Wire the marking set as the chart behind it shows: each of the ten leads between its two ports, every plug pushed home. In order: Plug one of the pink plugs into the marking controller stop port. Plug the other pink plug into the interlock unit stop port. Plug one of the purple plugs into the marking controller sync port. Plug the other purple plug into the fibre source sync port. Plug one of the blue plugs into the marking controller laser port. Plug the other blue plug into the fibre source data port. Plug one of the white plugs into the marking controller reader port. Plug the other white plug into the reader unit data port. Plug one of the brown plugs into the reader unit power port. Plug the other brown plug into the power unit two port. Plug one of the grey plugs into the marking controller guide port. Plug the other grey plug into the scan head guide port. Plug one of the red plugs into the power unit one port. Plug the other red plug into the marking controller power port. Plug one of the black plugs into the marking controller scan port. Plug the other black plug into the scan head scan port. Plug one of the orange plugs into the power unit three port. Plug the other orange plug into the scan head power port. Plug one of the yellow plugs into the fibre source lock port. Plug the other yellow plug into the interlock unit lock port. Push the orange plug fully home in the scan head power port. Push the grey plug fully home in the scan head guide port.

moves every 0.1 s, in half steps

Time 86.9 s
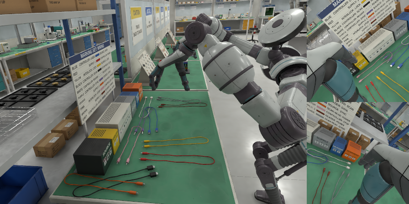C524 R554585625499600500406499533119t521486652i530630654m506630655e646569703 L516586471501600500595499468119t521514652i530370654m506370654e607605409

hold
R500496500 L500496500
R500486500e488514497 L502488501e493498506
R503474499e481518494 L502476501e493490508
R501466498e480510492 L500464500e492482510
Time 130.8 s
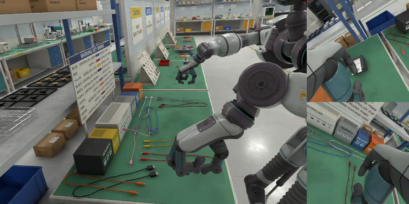C524 R551626593500600500405500531011t524536633i526580636m509554592e686558621 L522598347500600500600500503009t524463633i526420635m509446593e642554282

B500521500
B500516500
B500511500
hold
hold
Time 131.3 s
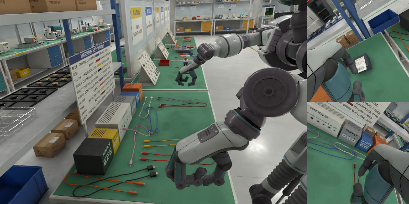C524 R550626586500600500405500531011t524536633i526580636m509554592e685558614 L521598339500600500600500503009t524463633i526420635m509446593e641554275

hold
hold
hold
hold
hold
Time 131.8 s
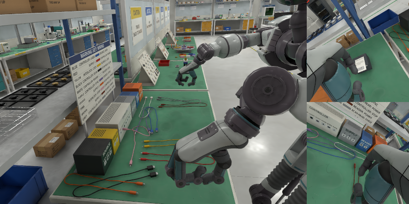C524 R550627586500600500405500531011t524536633i526580636m509554592e685558614 L521598340500600500600500503009t524463633i526420635m509446593e641554275

hold
hold
R485506479
R468510451
R446516420500502500500
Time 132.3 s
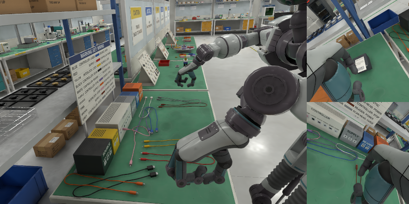C524 R548627583499600500405500531011t524536633i526580636m509554592e679556615 L521598340500600500600500503009t524463633i526420635m509446593e641554275

R432522401
R425524388
R425524386500502500500
R426522388e327468497
R426522388e325470484
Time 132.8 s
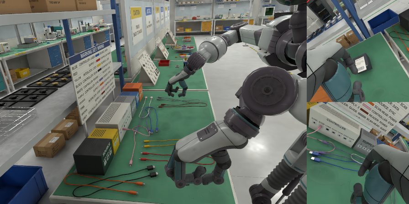C524 R529634554500600500406500533011t524536633i526580636m509554592e639549619 L521598340500600499600500503009t524463633i526420635m509446593e641554275

R426520388e329478470
R427524387500502500500e332490458
R427524387e337496445
R428524389e349502437
R428522389499502502500e359506428
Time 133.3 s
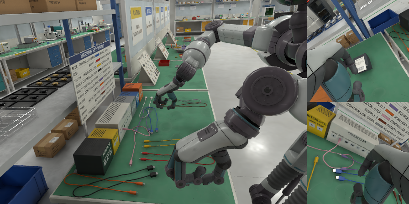C524 R510639525500600500406500534011t524536633i526580636m509554592e596546607 L521598340500600499600500503009t524463633i526420635m509446593e641554275

R428524389e366512420
R428522389e375514413
R428524389500500500500e386518409
R426520388500502500500e394520404
R428524389e402524400
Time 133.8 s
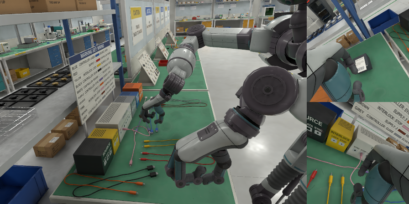C524 R491645496501600500407501536011t524536633i526580636m509554592e564549584 L521598340500600499600500503009t524463633i526420635m509446593e641554275

R428524389499502502500e412526398
R428524389e420526394
R428522389e428526391
R432532395e438534393
R445556413499502502500e453546403
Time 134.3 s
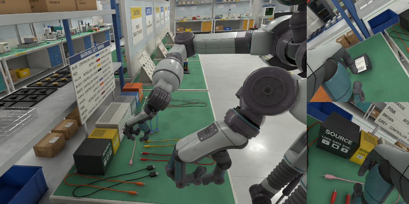C524 R472652467501600500407501537011t524536633i526580636m509554592e543556555 L521598340500600500600500503009t524463633i526420635m509446593e641554275

R458578438e469556423
R478576469e485550453
R492554493
R499526504
hold
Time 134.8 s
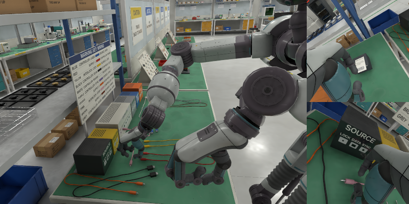C524 R467667459500600500407500538011t524536633i526580636m509554592e539567543 L521598340500600500600500503009t524463633i526420635m509446593e641554275

hold
hold
R499512502
R499522504
R499528504502500501500
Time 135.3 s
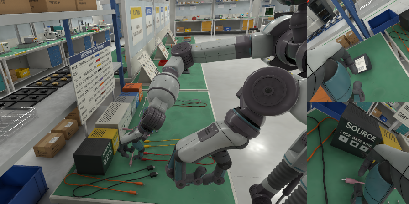C524 R466669459500600499407500538011t524536633i526580636m509554592e539568544 L521598340500600500600500503009t524463633i526420635m509446593e641554275

R499526504
R499520502
R499514502
hold
hold
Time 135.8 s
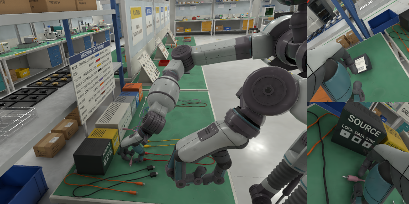C524 R466674460499600500407499538010t524536633i526579635m509554592e540571543 L521598340500600500600500503009t524463633i526420635m509446593e641554275

hold
Rt500503500i500499500
Rt500506500i501495501
hold
Ri501496501
Rt499502500i500495500
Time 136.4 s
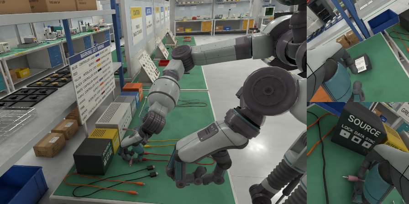C524 R466674460499600500407499538002t525542633i527574635m509554592e540571543 L521598340500600500600500503009t524463633i526420635m509446593e641554275

Rt500502500i500495500
Rt500503500i500495500
R500502500t500504500i500496501
Rt500499499i500501500e498494495
Rt500501498i500499499
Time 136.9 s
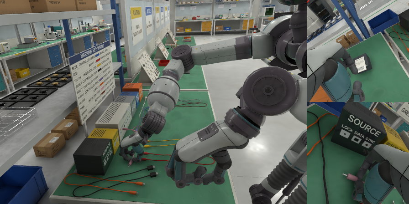C524 R466674460499600500407499538000t524544633i527569635m509554592e539571543 L521598340500600500600500503009t524463633i526420635m509446593e641554275

Rt501503498i501497498m500500496
Rt501507498i501494498
Rm500500496
R500492500m500500496
R500482500i501495498m500500496
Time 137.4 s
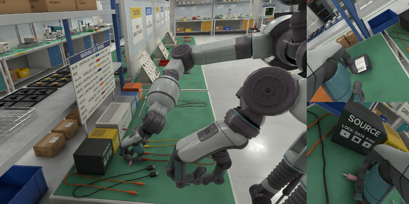C524 R466673460499600500407499538000t524547633i528567635m509554587e539570542 L521598340500600500600500503009t524463633i526420635m509446593e641554275

R500464500500502500500m500500496
R501448503500504500500t501505498m500500496e497470507
R506434511501518498500i501495498m500500496e497464507
R514432519501536498500e497468503
R519446527501552498500m500501497e496484494
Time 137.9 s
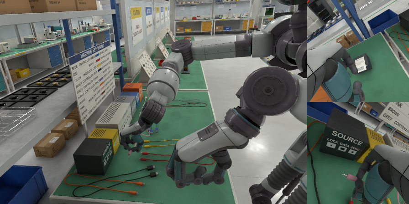C524 R468658462499600500416500554000t524547633i528567635m509554581e539563545 L521598340500600500600500503009t524463633i526420635m509446593e641554275

R524466531501562498500e494500487
R527484535503566499500e494514483
R527492535503568499500e494520483
R527496535503568499500e496524483
R526496536503568497500e500526485
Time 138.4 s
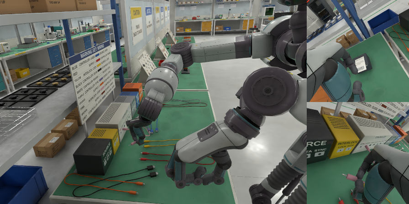C524 R475654471499600500460500591000t524547633i528567635m509555579e538566542 L521598340500600500600500503009t524463633i526420635m509446593e641554275

R524496536503568497500e499522487
R524502536501568498500e493496484
R520508536501566498500e487470480
R510506534503564499500e486454475
R501518530503556497500e490482477
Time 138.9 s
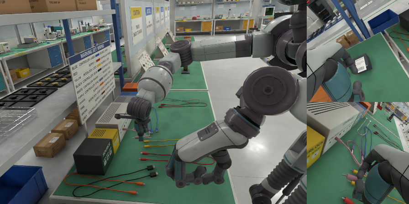C524 R479655480499600500511500599000t524547633i528567635m509555579e537563539 L521598340500600500600500503009t524463633i526420635m509446593e641554275

R490526526501544496500e494512483
R486528518501524498500
R484520508500510500500
hold
R498504499
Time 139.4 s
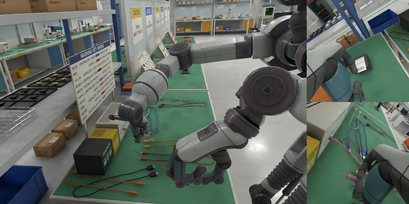C524 R476660484500600500532500595000t524547633i528567635m509555579e536566536 L521598340500600500600500503009t524463633i526420635m509446593e641554275

hold
hold
R490502503
R481506505
R467508508501500503500
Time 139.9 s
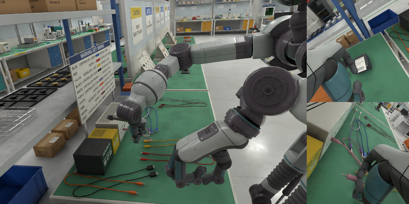C524 R474661484500600500532500595000t524547633i528567635m509555579e536567535 L521598340500600500600500503009t524463633i526420635m509446593e641554275

R458510507
R457510506500500504500
R464510505500500504500
R476508506
R485504505
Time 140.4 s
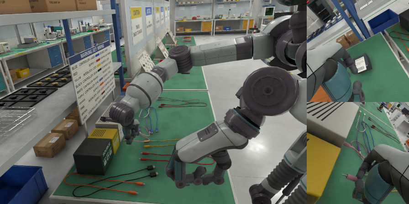C524 R465663486498600501532500595000t524547633i528567635m509555579e535569530 L521598340500600500600500503009t524463633i526420635m509446593e641554275

hold
hold
hold
R494500500501500503500e499494493
R487500501e497494490
